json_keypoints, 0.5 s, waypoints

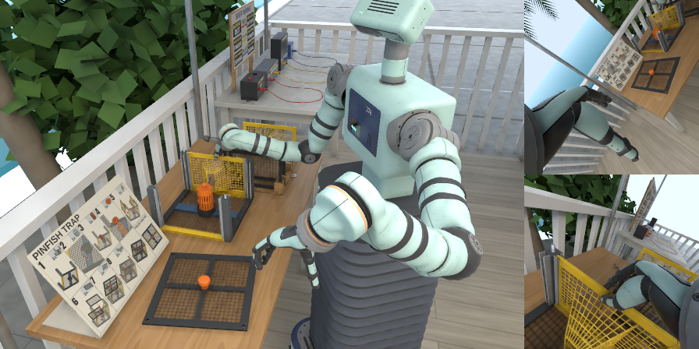R 433 -501 171, 39 -22 -90, -34 -94 8, 4, tips 13 32 104, 19 51 105, 0 47 105. L 433 482 468, 0 0 -100, -71 71 0, 81, tips 13 10 103, 18 -89 104, 3 -90 105. Base. Camera 590 981 972, -19 -83 -52, -97 23 -2
{"right": {"points": [386.2, -474.7, 278.0, 436.9, -489.2, 169.6, 428.6, -512.1, 171.5], "thumb": [12.7, 32.1, 104.4], "index": [18.9, 50.9, 105.5], "middle": [0.0, 47.5, 104.9]}, "left": {"points": [433.4, 481.9, 588.2, 397.7, 517.4, 468.2, 469.0, 446.4, 468.1], "thumb": [12.7, 10.3, 103.3], "index": [17.8, -89.0, 104.3], "middle": [3.4, -89.5, 105.3]}, "base": [0.0, 0.0, 0.000]}

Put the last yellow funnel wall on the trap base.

{"right": {"points": [373.2, -489.1, 321.2, 426.3, -489.0, 210.3, 407.9, -538.8, 214.3], "thumb": [12.7, 16.6, 104.0], "index": [19.9, 63.1, 105.2], "middle": [3.7, 62.1, 105.3]}, "left": {"points": [433.2, 482.3, 588.2, 397.6, 517.8, 468.2, 468.8, 446.8, 468.2]}, "base": [0.1, 0.0, 0.000]}
